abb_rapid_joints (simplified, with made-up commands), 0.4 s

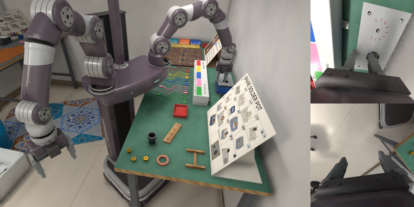R joints 60 13 38 96 0 33 -60, 238 -499 940, 0 0 -100, 0 100 0, 94. L joints 56 33 31 84 0 32 -112, 292 535 880, 0 0 -100, 82 57 0, 37. Torso joints 722. Base. Camera 756 -555 1482, -57 58 -58, 71 70 0
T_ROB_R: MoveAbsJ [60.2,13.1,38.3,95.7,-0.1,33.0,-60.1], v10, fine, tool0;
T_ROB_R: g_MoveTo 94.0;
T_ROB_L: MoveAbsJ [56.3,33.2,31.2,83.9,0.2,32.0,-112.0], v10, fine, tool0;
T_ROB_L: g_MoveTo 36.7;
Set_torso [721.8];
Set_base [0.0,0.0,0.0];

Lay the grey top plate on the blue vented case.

T_ROB_L: MoveAbsJ [56.3,33.2,31.4,84.0,-0.1,31.6,-111.6], v10, fine, tool0;
T_ROB_L: g_MoveTo 27.1;
Set_base [0.2,0.0,0.0];
